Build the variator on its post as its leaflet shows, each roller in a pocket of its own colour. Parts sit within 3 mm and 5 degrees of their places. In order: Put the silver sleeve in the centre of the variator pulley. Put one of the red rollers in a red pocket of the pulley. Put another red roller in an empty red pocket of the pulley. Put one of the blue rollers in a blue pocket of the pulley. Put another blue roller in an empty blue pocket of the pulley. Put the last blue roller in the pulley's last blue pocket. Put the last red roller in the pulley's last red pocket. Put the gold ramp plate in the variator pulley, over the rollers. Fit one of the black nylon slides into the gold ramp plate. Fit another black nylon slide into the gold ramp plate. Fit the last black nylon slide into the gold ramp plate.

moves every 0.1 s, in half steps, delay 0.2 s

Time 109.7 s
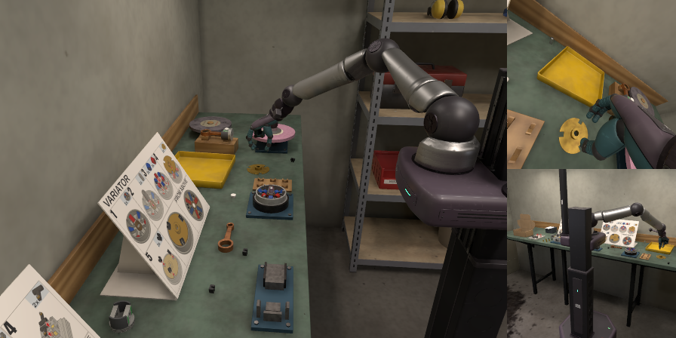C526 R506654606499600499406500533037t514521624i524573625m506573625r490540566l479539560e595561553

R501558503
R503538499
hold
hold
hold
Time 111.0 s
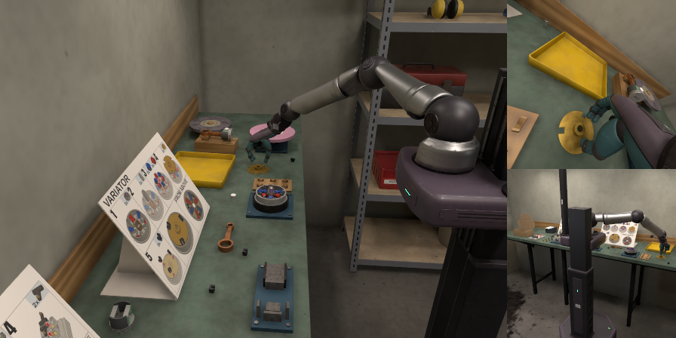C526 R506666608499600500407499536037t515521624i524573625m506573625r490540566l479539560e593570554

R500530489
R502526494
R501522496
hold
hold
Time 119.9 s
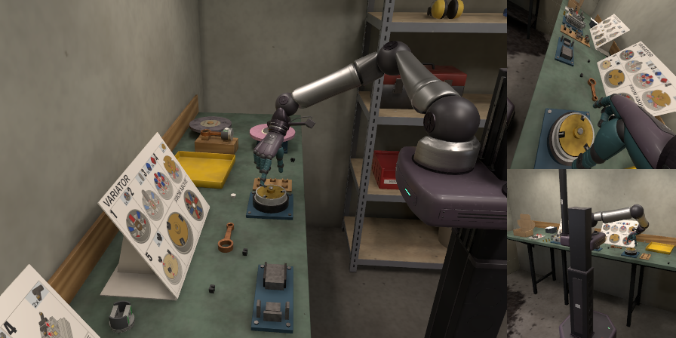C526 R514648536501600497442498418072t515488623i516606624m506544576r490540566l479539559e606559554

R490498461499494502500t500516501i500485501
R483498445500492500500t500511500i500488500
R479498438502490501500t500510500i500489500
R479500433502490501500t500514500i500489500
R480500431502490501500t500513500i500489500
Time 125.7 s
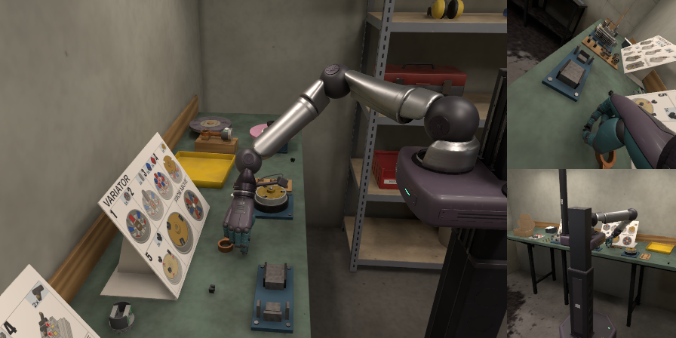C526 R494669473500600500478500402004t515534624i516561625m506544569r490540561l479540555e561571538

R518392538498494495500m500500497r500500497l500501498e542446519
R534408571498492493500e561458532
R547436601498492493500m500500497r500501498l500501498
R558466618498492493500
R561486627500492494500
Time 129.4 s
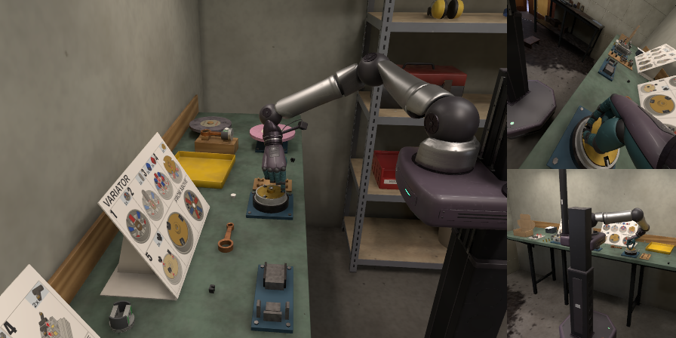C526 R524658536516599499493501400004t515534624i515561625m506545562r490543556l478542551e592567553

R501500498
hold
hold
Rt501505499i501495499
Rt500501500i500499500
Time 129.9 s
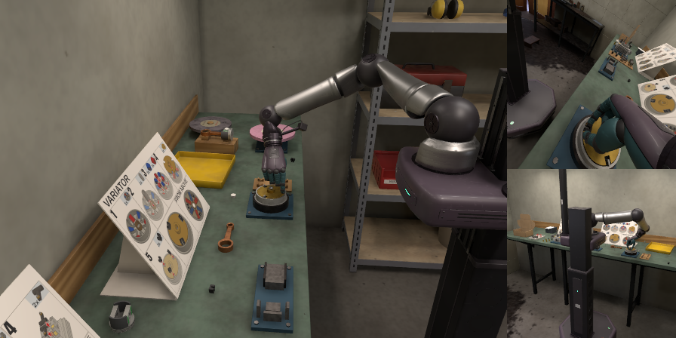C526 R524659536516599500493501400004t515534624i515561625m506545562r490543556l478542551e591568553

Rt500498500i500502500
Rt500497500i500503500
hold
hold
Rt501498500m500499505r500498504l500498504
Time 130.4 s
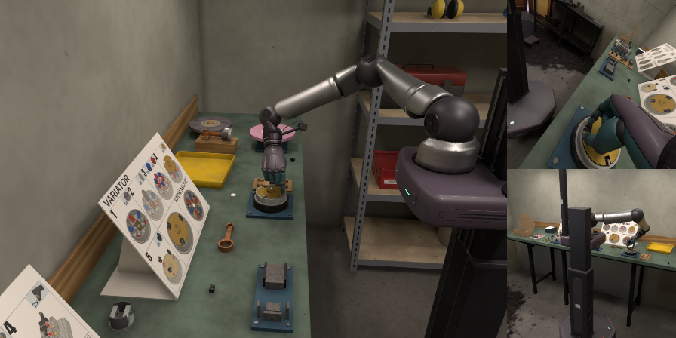C526 R524659536516599500493501400008t514531624i515564625m506545562r490543556l478542551e591568553

Rt501498500m500499506l500499503
R501486496m500499508r500498507l501498506
R499464496i500501500r500500504l500500503
R490446475t500499500m500500505r500500504l500500503
R472444441501500503500m500500503r500500502l500500502e490470492
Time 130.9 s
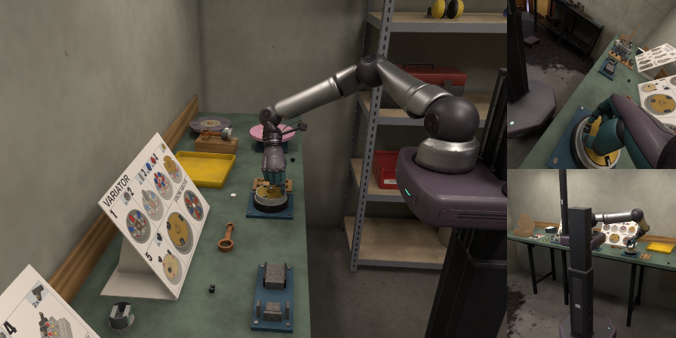C526 R524658536516599500493501400011t515529624i516565625m507543569r490541561l478540556e592567553

R455454406501502504500r500500502
R443470385501504504500m500500502r500500502
R440484375501504504500l501500501
R439494373500504506500r500499501
R437498372500504506500l500499501
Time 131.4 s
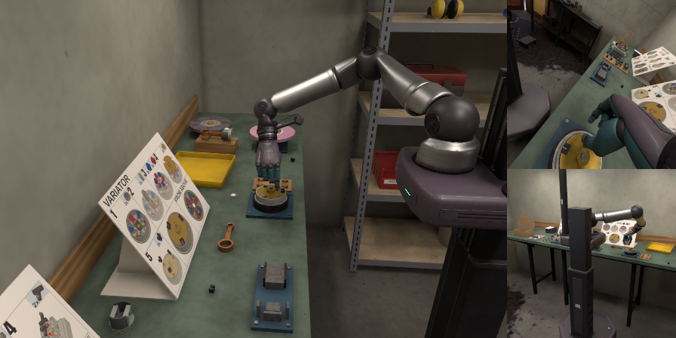C526 R516649521514599500491501400012t515528624i516566625m507543574r490541565l478540558e586561550

R437498372500506506500l500499501e436502471
R437498372500506506500e431506467
R437498372500506506500
R437498370500504506500
R437498370500504506500
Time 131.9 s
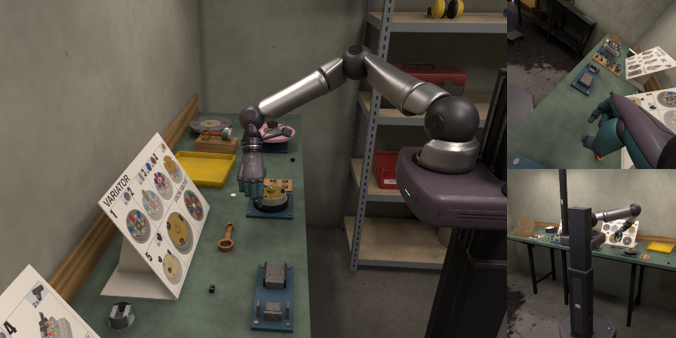C526 R502648495510599500488501401012t515528624i516566625m507543574r490540566l479539560e572561544

R437500372500504506500
R439500373500504506500
R439500373500504506500e424510433
R439498373500504506500e426510427
R438504374500506506500e429516424
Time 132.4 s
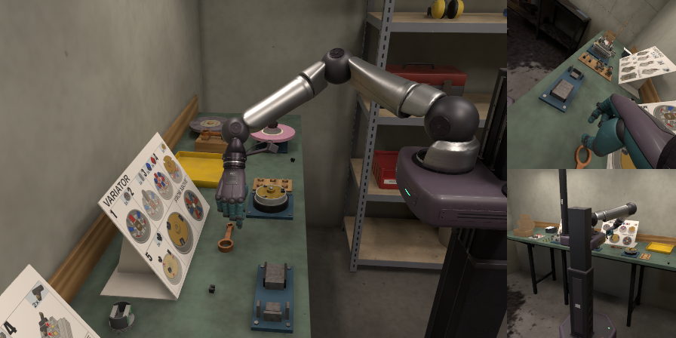C526 R488649468507600500485501401012t515528624i516566625m507543574r490540566l479539560e555561531

R437514376499506508500
R445538390
R457566411500504506500
R474582442500504506500
R487580470
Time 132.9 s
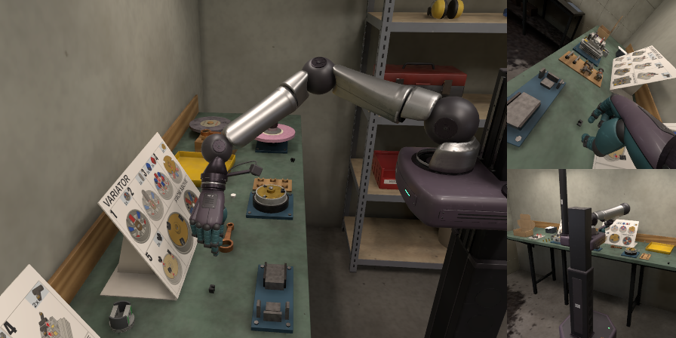C526 R475652443503600500482500402012t515528624i516566625m507543574r490540566l479539560e541567515

R497560490
R501534498
hold
hold
hold
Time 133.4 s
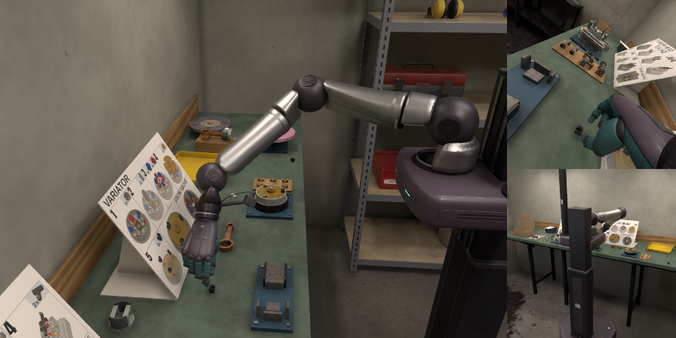C526 R472666437500600500480500402012t515528624i516566625m507543574r490540566l479539560e538574511

hold
R504498501
R504500501t500498500i500502500
R508514503
R512528502
R512534502i499500500
R508530501
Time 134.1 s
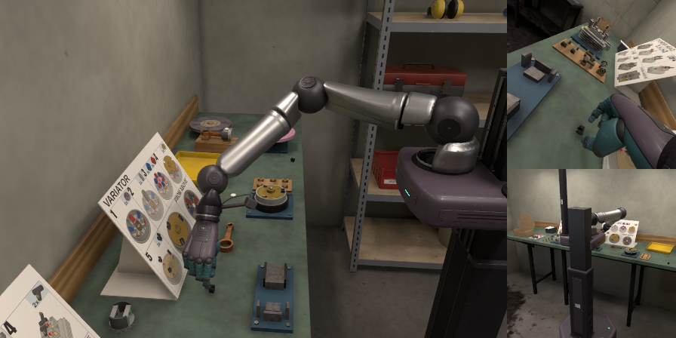C526 R473668437500600500480500402014t515526624i516568625m507543574r490540566l479539560e538575511

R504520501
hold
hold
hold
hold
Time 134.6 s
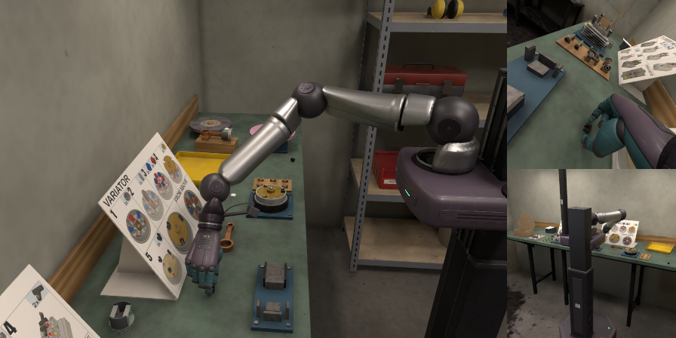C526 R474672437500600500480500402014t515526624i515568625m507543574r490540566l479539560e538578511

hold
hold
R501496503
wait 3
Rt500504500i500495500
hold
Rt500504500i501495500
Rt500503500i501495500
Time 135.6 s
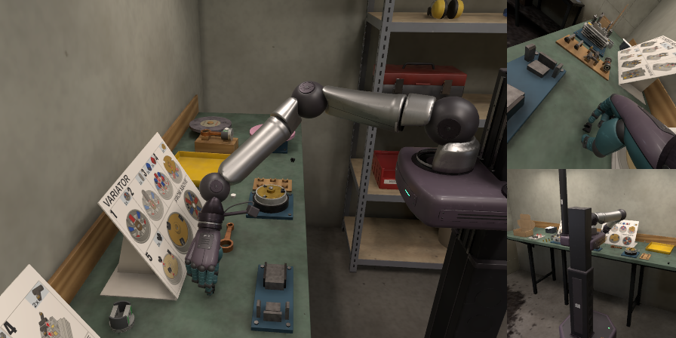C526 R474672438500600500480500402010t515529624i515564626m507543574r490540566l479539560e538578511

Rt500503500
Rt500503500i500497500
Rt500501500i500497499
Rt501505499i501493498m500500498r500500499l500500499
Rt501510497i502489496m500500497r500500497l501500497
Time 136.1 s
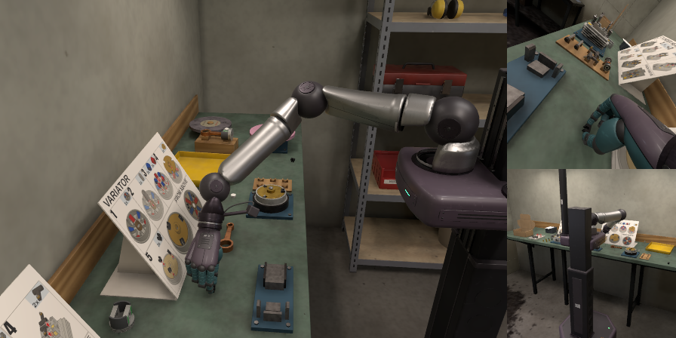C526 R474672438500600500480500402006t515531624i516561626m507543574r490540566l479539560e538578511

Rt501511496m500500497
R502496501t501512496i502489496m500500497r500500497l501501497
R502484501m500500497r500500497l501501497
R502468501500502500500t501511497i501489497m500500497
R502448501500514500500m500500497r500500497l500500498
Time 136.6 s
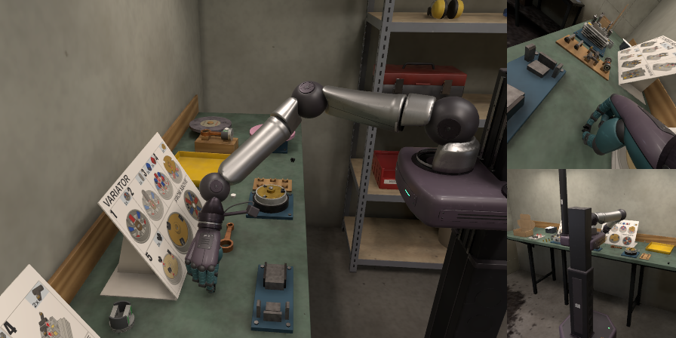C526 R474671438500600500480500402004t515532624i516559625m507544570r490540562l479540556e538577512

R504432501501526498500m500500497r500500497l500500498
R504418506501538498500
R508412513499544497500m500500497r500501498l500501498
R515420535499546497500
R524436557497548497500e546408527
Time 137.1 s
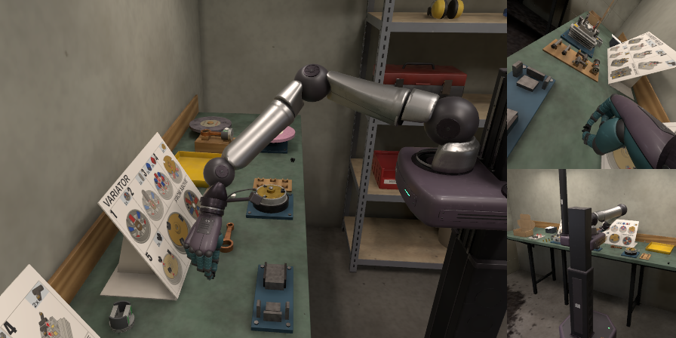C526 R474658438501600500463500407004t515532624i516559626m507544566r491540558l479540553e541562513

R531456574499548497500m500501498r499501499l500501499
R536472585499548497500
R537484589499548497500
R538492592497548497500r500501499
R538496592496548499500
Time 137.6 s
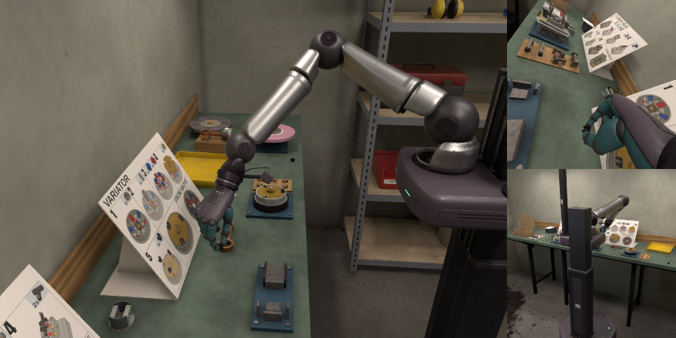C526 R480649453503600498433500425005t515532624i516559626m507545563r490541557l478542551e551543518

R540498592498548499500
R540498592499548497500
R540498592499548497500
R538498592498548499500
R540498592498548499500
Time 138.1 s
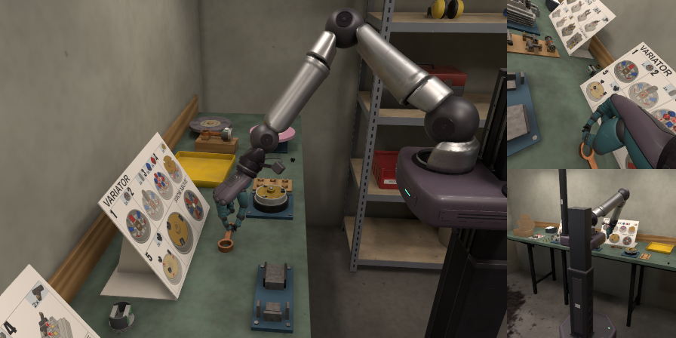C526 R487648472503600495412500453005t515532624i516559626m507545563r490542556l478542551e560531519

R539498594498548499500
R540500592498548499500
R538500592498548499500
R538498592498548499500
R540498592498548499500
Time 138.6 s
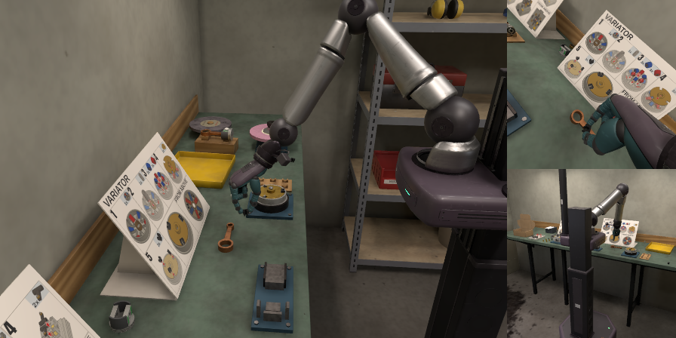C526 R495648491501600492401500486005t515532624i516559626m507545563r490542556l478542551e567523517

R540498592498548499500
R540500590497548501500
R540500592497548501500
R540502590497548501500
R538504590497548501500
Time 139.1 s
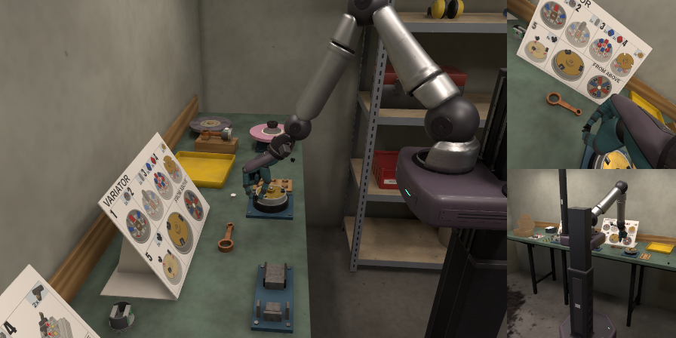C526 R503648510498599490402500521005t515532624i516559626m507545563r490542556l478542551e571519516

R537510587498548499500
R535518580498544499500
R526530558498534499500
R516536533499524502500
R508528513
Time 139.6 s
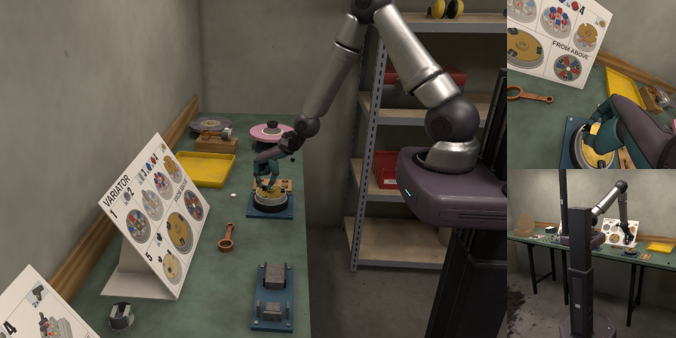C526 R510651527494599489414501551005t515532624i516559626m507545563r490542556l478542551e572519517

R503516503
hold
hold
hold
hold
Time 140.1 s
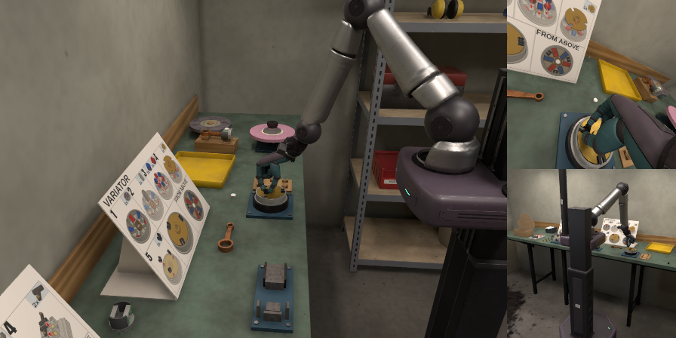C526 R510655529493599490417500556005t515532624i516559626m507545563r490542556l478542551e569522518

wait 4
R499500496502500501500
R498500495503502503500
R496500494
R497500497503502503500
R500504500
R505508504
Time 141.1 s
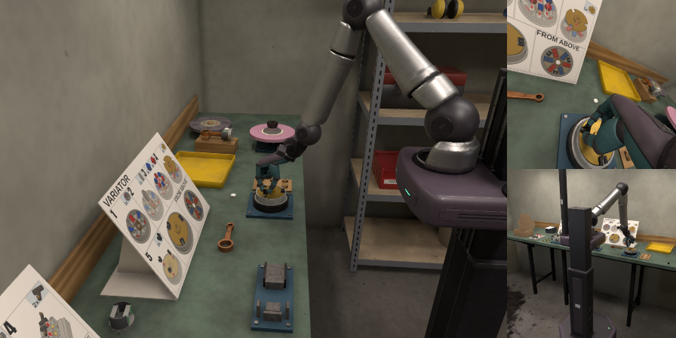C526 R509655529492599491417498556005t515532624i516559626m507545563r490542556l478542551e568522517

R503508503
R500504500
R498500495
R498500493
R500502494t500511497i502488496r500501499
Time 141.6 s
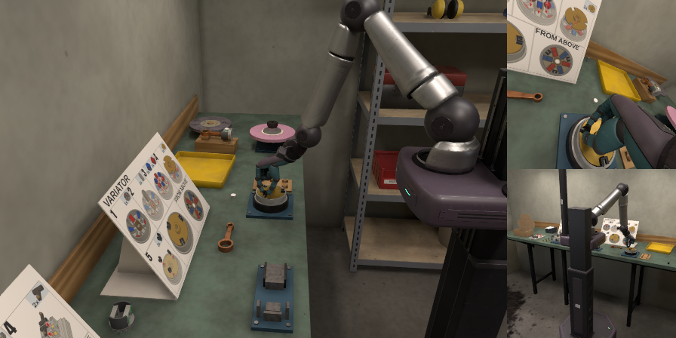C526 R509657529491599492417497556005t515532624i516559626m507545563r490542556l478542551e567523517

R501504496
R503508499
R504510501
R504508501
hold
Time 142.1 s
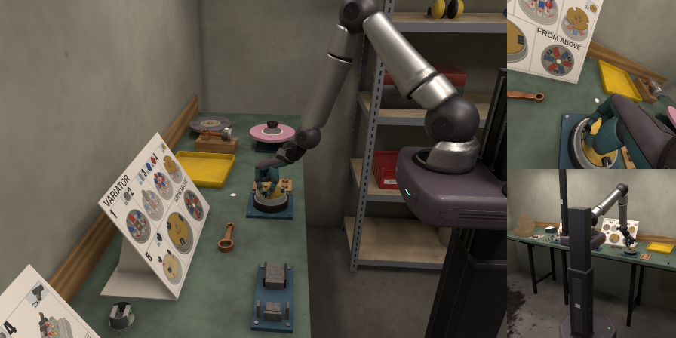C526 R509658528491599492417497556005t514532624i516559626m507545563r490543556l478542551e566524518

hold
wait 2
Rt501506499i501494498
Rt500499500i500499500
Rt500498500i500502500
Rt500496500i500504500
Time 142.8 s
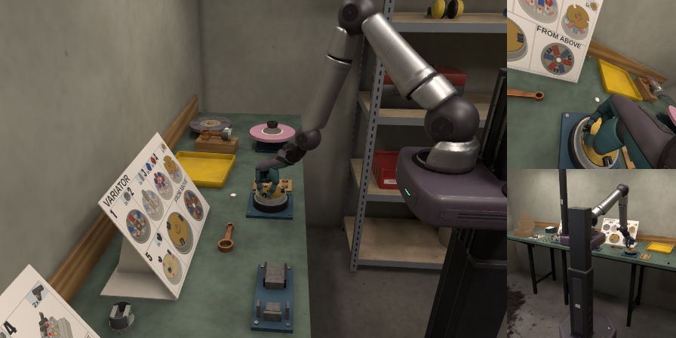C526 R509659528491599492417497556006t514531624i516559626m507545563r490543556l478542551e566525518

Ri499504500
hold
Rt501500500i499503500m500500502r500498504l500500503
Rm500499507r500499504l500499503
Rm500499505r500498507l501498506
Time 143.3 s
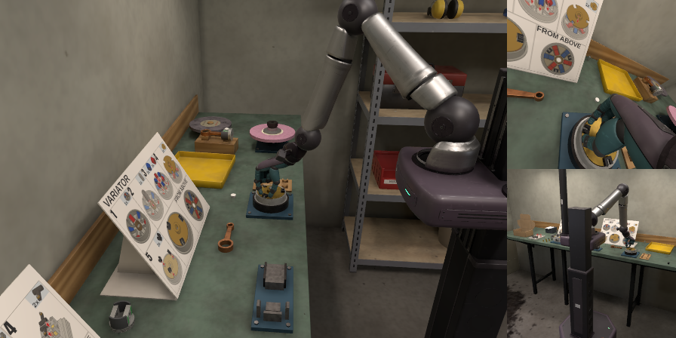C526 R509659528491599492417497556012t514528624i515564626m507545563r490543556l478542551e566525518

Rm500498505l500499503
R502486501m499499504r500500504l500500503
R503464503r500500502l500500502
R510446527r500500502
R524444564503498499500m500500502r500500502
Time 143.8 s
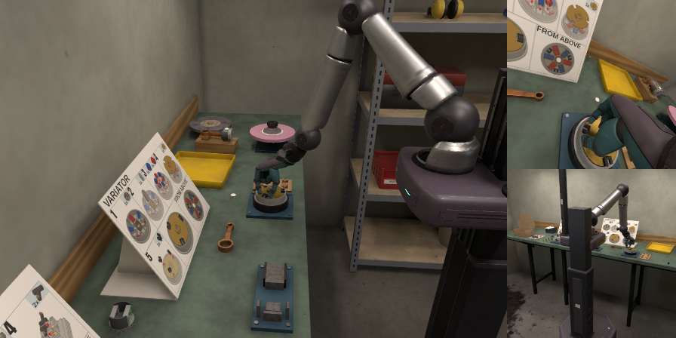C526 R509658529491599492417497556011t515528624i515566626m506542571r490541563l478540557e567523517

R537456600m500501502r500500502l500500501
R546472624503496497500
R548486635503496497500
R549494638503494497500m500501501l501499501
R549496638503494497500
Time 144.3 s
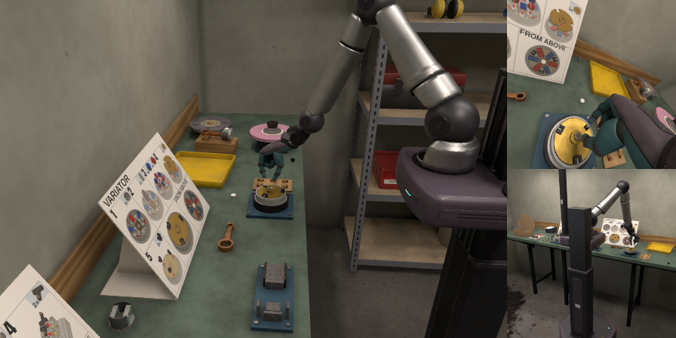C526 R515649545493599493417498555012t515528624i515566626m506543573r490541566l478540559e582520526

R551496639503494497500
R552498637503496497500
R552498637505496498500
R552498637505496498500
R550498636505494498500
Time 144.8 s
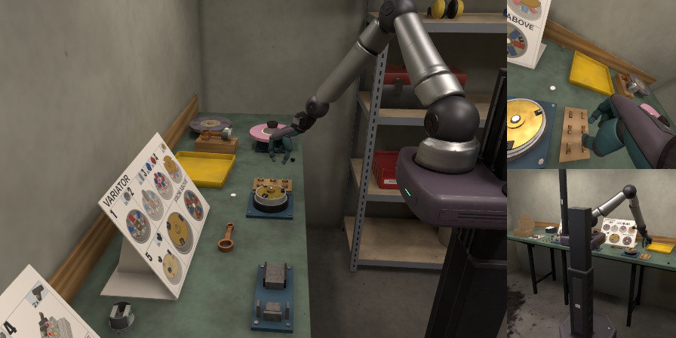C526 R526648577496600495414499551012t515528624i515566626m506544574r490541566l479539560e604530542

R550498636
R550498636503496499500
R550502634503496497500
R549512634505494498500
R543534619505494498500
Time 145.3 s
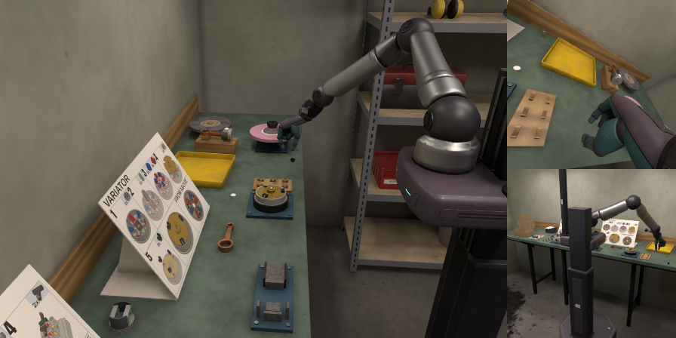C526 R535648603498600497412499548012t515528624i515566626m506544574r490541566l479539560e620548551

R536566595
R525584562503496499500
R512584532503498499500
R505562510
R502534501503500499500
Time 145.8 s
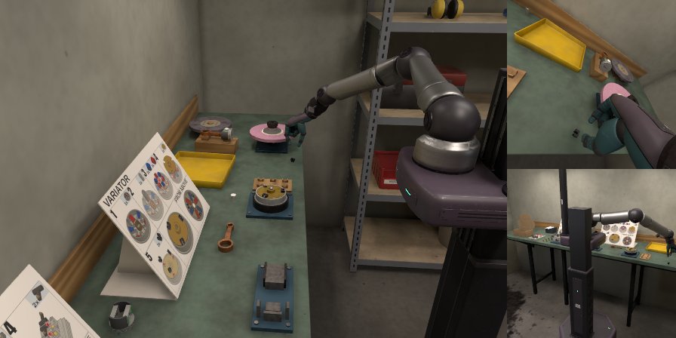C526 R542659624499600499411500545012t515528624i515566626m506544574r490541566l479539560e621569556

hold
hold
hold
hold
R496510492t500498500i500502499
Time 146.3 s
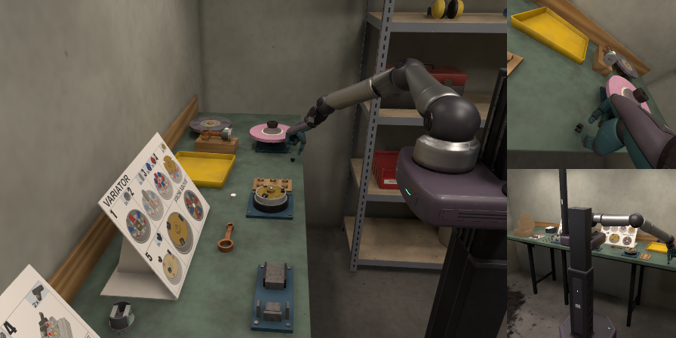C526 R542666625500600500411500545012t515528624i515566626m506544574r490541566l479539560e620572557

R493520489
R492526487i500502500
R494526492
R498522495
R501520496
hold
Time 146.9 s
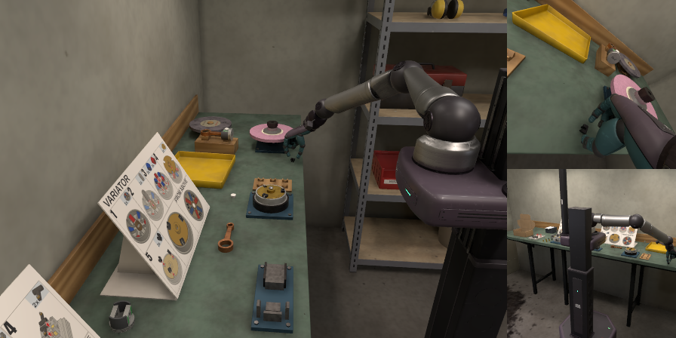C526 R541670624500600500411500545015t515526624i515568625m506544574r490541566l479539560e618575557

R501506498
R501500498
hold
hold
hold
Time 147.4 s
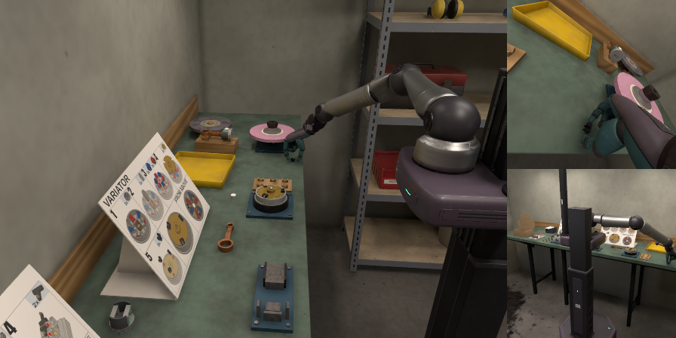C526 R541672623500600500411500545015t515526624i515568625m506544574r490541566l479539560e618576557

Rt500505500i500495500
hold
Ri500494500
Rt500504500i501494500
Rt500503500
Rt500504500
Rt500503499i500495498m500500499r500500499
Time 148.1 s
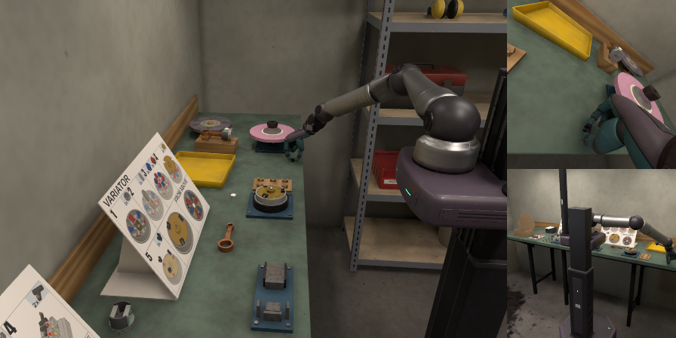C526 R541672623500600500411500545006t515531624i515561626m506544574r490541566l479539560e618576557

Rt501507498i501491497m500500497r500500497l500500498
R501496498t501510497i502488496
R501484498m500500497r500500497l501500497
R501466498500502500500t501512497m500500497r500500497l501501497
R501450498500514500500m500500497
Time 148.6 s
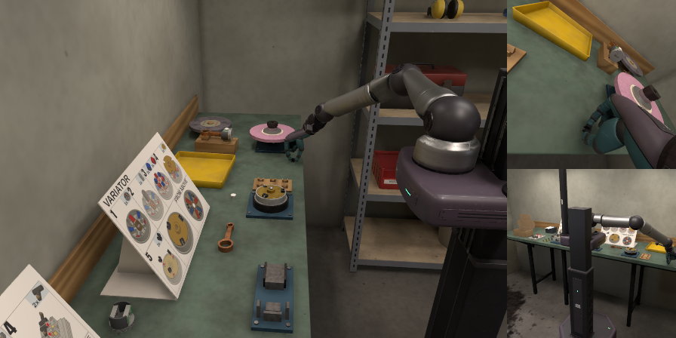C526 R541672623500600500411500545005t515532624i516559625m506544572r490541564l479539558e618576557

R501438498499526502500m500500497r500500497l500500498
R501430496497538501500m500500497r500500497l500500498
R498424493497546501500
R494426481497550501500m500500497r500501497l500501498
R487432464497550501500
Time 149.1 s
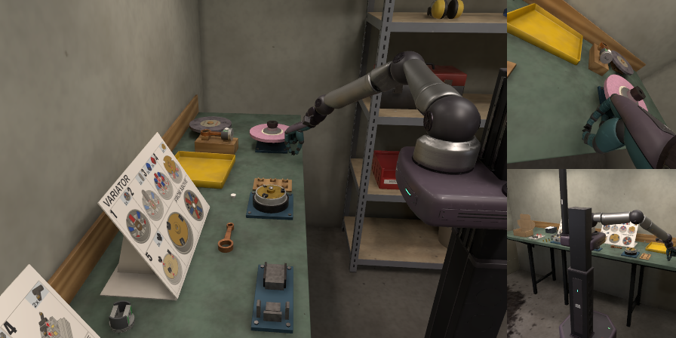C526 R541661623499600499418500558005t515532624i516559625m506544567r491540560l479540554e615559555

R482446447497550501500
R478460435499550502500t502512496m500500497r499501498l500501498
R476474430499552502500
R475482426499552502500
R473488425499552502500
